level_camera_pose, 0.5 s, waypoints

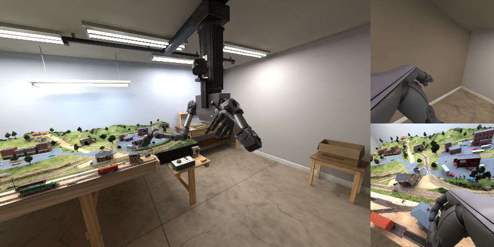R -462 420 1110, -45 70 -55, -57 26 78, 0, tips 15 38 108, 21 53 110, 5 44 71, -11 40 63, -27 38 57. L 100 139 512, -69 65 -30, -13 30 95, 96, tips 15 12 123, 26 -105 124, 5 -106 125, -16 -106 122, -40 -102 103. Base. Camera 566, -1 19 98, 100 6 0
R384605528455570445443526578000t500500500i500500500m500500500r500500500l500500500 L525535378431565470487530595096t500500500i500500500m500500500r500500500l500500500 B500500500

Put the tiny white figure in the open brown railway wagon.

R383604526473571435419520555000t500502499i500499499l500500501
